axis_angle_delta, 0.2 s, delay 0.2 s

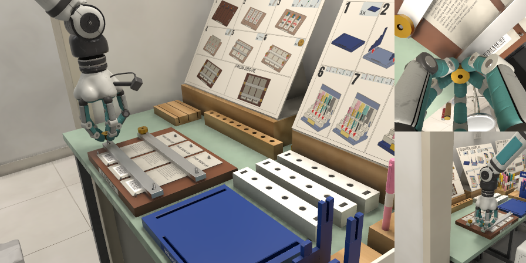R 423 5 61, 0 -1 -100, -98 22 -1, 19, tips 0 -17 147, 16 -5 147, 11 15 146, -10 15 146, -17 -6 146. Base. Camera 205 -822 392, 45 81 -39, 85 -52 -9

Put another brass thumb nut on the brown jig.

position: 0.0 0.0 -0.4; rotation: 0.03 -0.04 -1.00 0.2; gripper: 0.4; thumb: 0.0 0.8 -0.4; index: -1.3 0.2 -0.6; middle: -0.9 -0.9 -0.7; ring: 0.6 -0.9 -0.6; little: 1.1 0.5 -0.6
